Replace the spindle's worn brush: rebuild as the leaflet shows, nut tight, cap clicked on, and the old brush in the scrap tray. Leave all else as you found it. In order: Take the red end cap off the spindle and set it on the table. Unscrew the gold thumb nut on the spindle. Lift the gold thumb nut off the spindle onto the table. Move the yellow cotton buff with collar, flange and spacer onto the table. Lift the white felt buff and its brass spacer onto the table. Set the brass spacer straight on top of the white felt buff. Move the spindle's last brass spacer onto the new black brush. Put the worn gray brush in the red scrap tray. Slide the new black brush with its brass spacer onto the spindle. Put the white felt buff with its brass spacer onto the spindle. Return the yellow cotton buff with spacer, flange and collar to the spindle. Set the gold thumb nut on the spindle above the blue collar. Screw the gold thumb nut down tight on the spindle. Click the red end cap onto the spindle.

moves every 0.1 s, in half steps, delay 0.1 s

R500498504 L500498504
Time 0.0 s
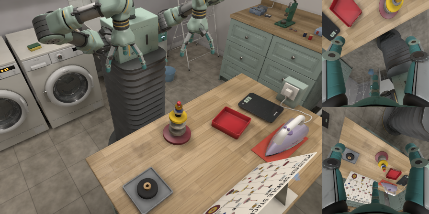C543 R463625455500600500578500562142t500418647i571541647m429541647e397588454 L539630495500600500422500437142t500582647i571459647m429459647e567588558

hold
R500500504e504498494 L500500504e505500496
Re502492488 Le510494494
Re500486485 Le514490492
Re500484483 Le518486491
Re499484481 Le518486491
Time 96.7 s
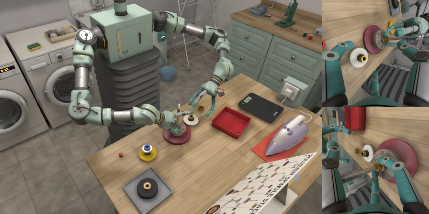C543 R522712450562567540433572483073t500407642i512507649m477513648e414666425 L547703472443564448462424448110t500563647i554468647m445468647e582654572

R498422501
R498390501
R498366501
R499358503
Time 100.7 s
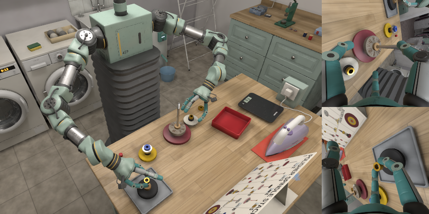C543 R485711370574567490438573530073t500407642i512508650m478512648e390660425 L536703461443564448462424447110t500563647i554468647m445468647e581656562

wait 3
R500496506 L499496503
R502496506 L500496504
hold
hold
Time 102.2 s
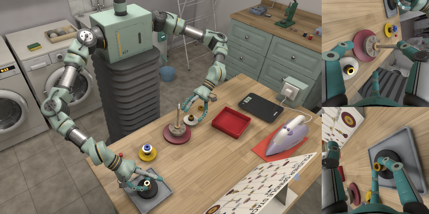C543 R485718371574565483439576522073t500407642i512508650m478512648e389664427 L536703462443564448462424447110t500563647i554468647m445468647e581656562

hold
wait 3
Ri503502500m497502500
Rm498502499
Rm498502499
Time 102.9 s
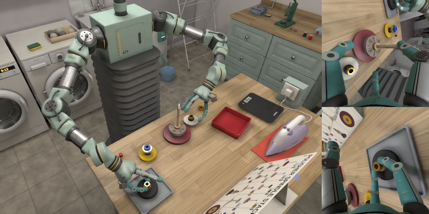C543 R485719371574565482438576522074t500407642i514508650m477511647e389665427 L536703462443564448462424447110t500563647i554468647m445468647e581656562

Ri503503500m497502500
Ri503503501m495502501
Ri503503501m495503501
Rm496502501
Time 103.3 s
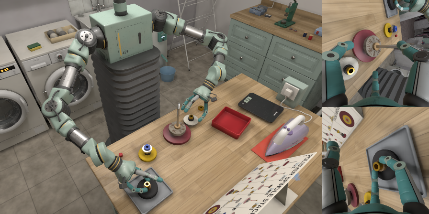C543 R485719371574565482438576522080t500407642i517510650m472514647e389665427 L536703462443564448462424447110t500563647i554468647m445468647e581656562

Ri499500500
Ri498499500
hold
Ri498499500
Ri499499500
hold
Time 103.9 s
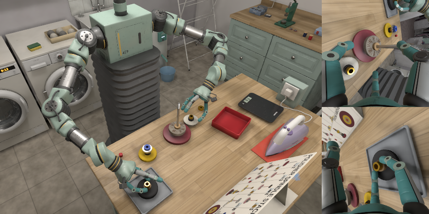C543 R485719371574565482438576522081t500407642i516509651m470515648e389665427 L536703462443564448462424447110t500563647i554468647m445468647e581656562

Lt500504500i495503500m496498500
Lt500500501m498499500
Lt500500501i496503500m498499500
Lt500500501i497502500m498499500
Lt500502500
Lt500502500i498502499
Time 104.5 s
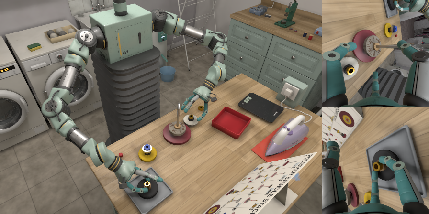C543 R485719371574565482438576522081t500407642i516509651m470515648e389665427 L536703462443564448462424447110t500566648i547473646m441466647e581656562

Lt500502500m498499500
Lt500502500i499501500
Lt500502500
Lt500502500m498499500
Lt500502500
Lt500502500
Lt500502500m498499500
Lt500502500
R497496503t500501501 L498498501t500504500m497498500
R488488507 L488506492t500504500m497498500
R473476508 L476514482t500504500m497498500
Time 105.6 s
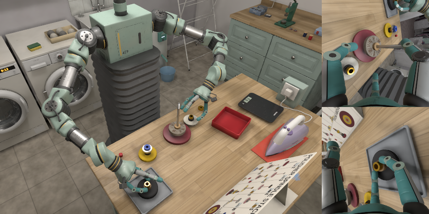C543 R484719371574565482438576522080t500407642i516509651m470515648e388664427 L536703461443564448462424447119t500574648i547473647m436463647e581656561

R456462513t500501500i501500499m499501499 L459528467t500505499m497498500
R440454517i504502499m499502499 L448534456t500505499
R422448520 L443538454t500505499
R415446523i504502500 L448536456501500497500t500504499m499500500
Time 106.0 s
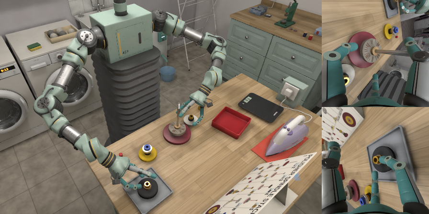C543 R475712373574565482438576522082t500408643i518510650m470517647e378660428 L529709454443564448462424447126t500580647i547473647m433461647e578660553

R425454521t500499500i502501499 L458532465t500505499
R443464518 L467526472t500505498
R470478512i500500498 L475524480t500505498
Rt500501500i499499498 L481520484t500504498
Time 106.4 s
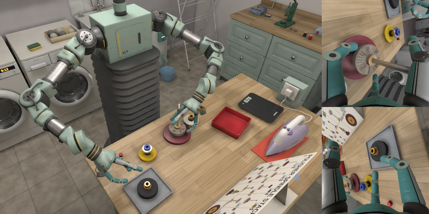C543 R464706376574565482439576522084t500407643i520511648m470517647e367655431 L522714449444565449461424447130t500586645i547473647m432461647e574664546

R500494504 L487514490
hold
Rt500499500
Lt500499500
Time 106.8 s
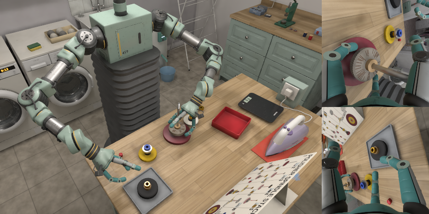C543 R464706376574565482438576522083t500408642i519510647m470517647e367654431 L521716447444565449461425447132t500588644i547473647m432461647e573665544

hold
Rt500501501
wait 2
L501496504
Rt500500499 L501496504
hold
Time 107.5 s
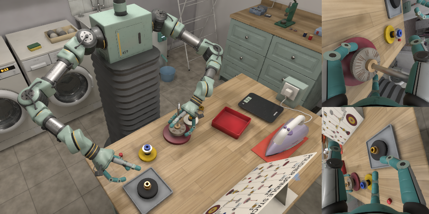C543 R464706376574565482438576522083t500408643i519510647m470517647e367654431 L521716447444565448461425447131t500587644i547473647m432461647e573665545

Rt500501500
Rt500499500
Rt500499500
Li490505500m502501500
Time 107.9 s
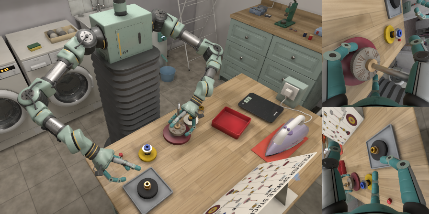C543 R464706376574565482438576522083t500408643i519510647m470517647e367654431 L521716447444565448461424447131t500587644i547473647m432461647e573665545

Rt500501500
Li490505500
Li494504500m502501500
Rt500499500 Li493504499m502501500
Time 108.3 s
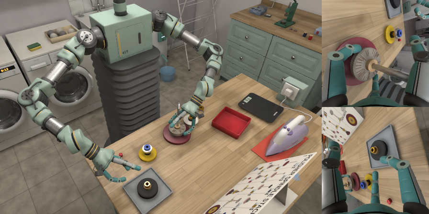C543 R464706376574565482438576522082t500409643i519510647m470517647e367654431 L521716447444565448461425447123t500587644i538478647m434462647e573665545

Li491505499m502501500
Li490505498m503501500
Rt500501501 Li489505498m503501500
Li489503498
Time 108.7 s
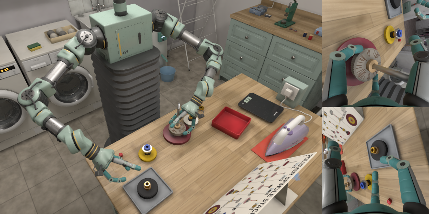C543 R464706376574565482438576522083t500407643i519510647m470517647e367654431 L521716447444565448461424447119t500587644i536481647m436463647e573665545

Rt500501500 Li488502498m503502500
Li488500497m504502500
Li488499497
Li488498498
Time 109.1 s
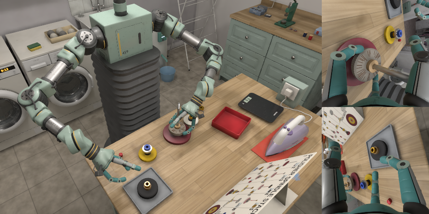C543 R464706376574565482438576522082t500409643i519510647m470517647e367654431 L521716447444565448461424447118t500587644i535481647m436464646e573665545

Rt500499500 Li487499498
L498488505
L498470505
Rt500501501 L498442505e511468496
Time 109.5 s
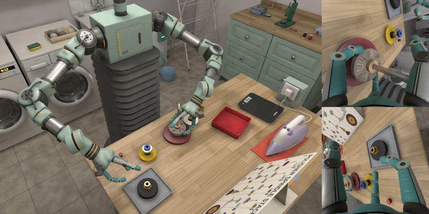C543 R464706376574565482438576522083t500408643i519510647m470517647e367654431 L521715447444565448461424447119t500587644i535479647m436463646e573664544

Rt500501500 L498408505e519446494
L497384508e522434496
Rt500501500 L497366508e521428494
Rt500499500 L498360507e519426493
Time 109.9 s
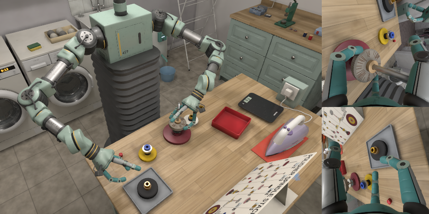C543 R464706376574565482438576522082t500409643i519510647m470517647e367654431 L521701447444565448461424447119t500587644i534478647m435463645e577655544

L498356505e515422490
L498356505e513420489
R500496504t500501500 L498354505e510416487
Rt500500499 L506364510501498502500
